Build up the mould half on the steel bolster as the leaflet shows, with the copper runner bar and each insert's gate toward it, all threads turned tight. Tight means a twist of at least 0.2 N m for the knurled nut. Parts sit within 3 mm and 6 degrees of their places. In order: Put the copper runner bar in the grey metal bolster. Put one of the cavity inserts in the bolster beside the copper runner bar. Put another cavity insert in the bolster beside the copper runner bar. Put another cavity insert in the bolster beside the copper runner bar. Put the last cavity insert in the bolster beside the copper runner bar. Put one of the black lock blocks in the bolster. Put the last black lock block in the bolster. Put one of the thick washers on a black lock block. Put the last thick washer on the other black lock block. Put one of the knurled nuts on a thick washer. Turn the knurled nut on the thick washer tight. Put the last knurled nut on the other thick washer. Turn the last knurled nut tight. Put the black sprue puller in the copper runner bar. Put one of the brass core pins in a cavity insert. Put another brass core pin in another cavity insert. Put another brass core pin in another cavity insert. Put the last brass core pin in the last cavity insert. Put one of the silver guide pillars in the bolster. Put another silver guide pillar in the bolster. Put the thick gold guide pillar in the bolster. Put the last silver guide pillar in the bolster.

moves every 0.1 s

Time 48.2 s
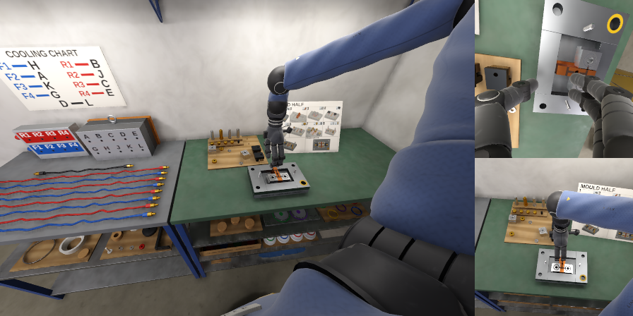C541 R541627398503599490524489403054t500461676i515537678m485537678e624490356 E473540

R462498541501493501500
R462498541501493501500
R462498541501493501500e454500524
R462500541501494501500e455504523
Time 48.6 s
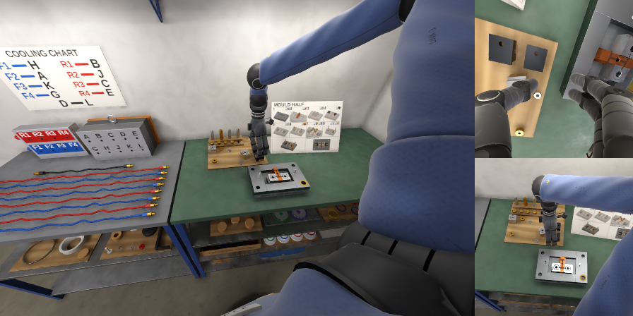C541 R525627416504599490534489406054t500461676i515537678m485537678e603486367 E473540

R463505540502494501500e454507523
R467510536502494501500e457509522
R478516523501495501500e470513518
R490518511501497501500e485515513
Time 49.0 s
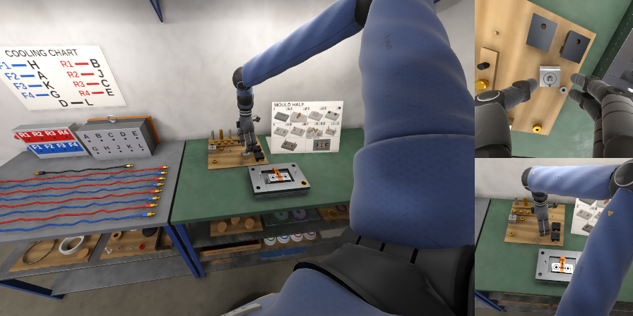C541 R513633429504599490541489409054t500461676i515537678m485537678e585488375 E473540

R498512502
hold
hold
hold
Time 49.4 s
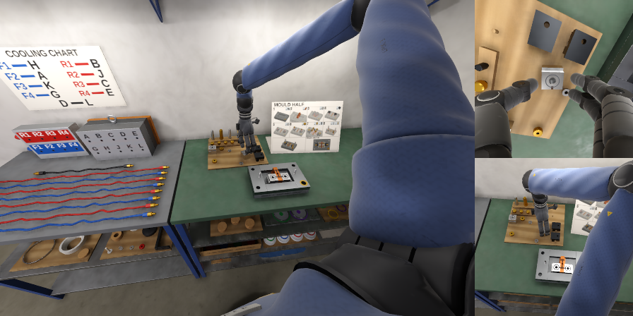C541 R513635430504600491541490409054t500461676i515537678m485537678e584490376 E473540

R499507499
R499515500500499499500
R499517499
R499512499
